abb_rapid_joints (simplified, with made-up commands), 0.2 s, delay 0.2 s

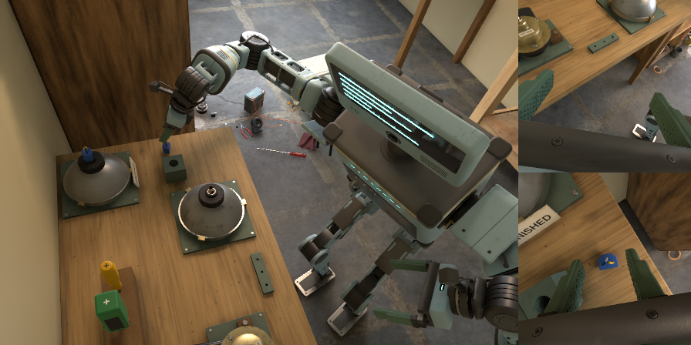R joints 139 89 -94 114 -108 89 63, 470 -539 932, 34 -27 -90, -64 -77 -1, 48. L joints 81 68 -8 139 -69 75 0, 376 199 1062, 34 -73 -60, -92 -39 -5, 110. Torso joints 319. Base. Camera 829 242 1807, -44 -44 -78, -78 62 9
T_ROB_R: MoveAbsJ [139.1,88.8,-94.4,113.6,-107.9,88.9,62.9], v10, fine, tool0;
T_ROB_R: g_MoveTo 47.5;
T_ROB_L: MoveAbsJ [80.8,67.7,-7.9,139.2,-69.1,74.9,0.0], v10, fine, tool0;
T_ROB_L: g_MoveTo 110.0;
Set_torso [318.8];
Set_base [0.0,0.0,0.0];

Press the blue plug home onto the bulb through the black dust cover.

T_ROB_R: MoveAbsJ [133.5,89.7,-97.1,115.1,-111.7,82.4,66.5], v150, fine, tool0;
T_ROB_L: MoveAbsJ [80.8,67.7,-7.8,139.2,-69.1,74.9,0.0], v10, fine, tool0;
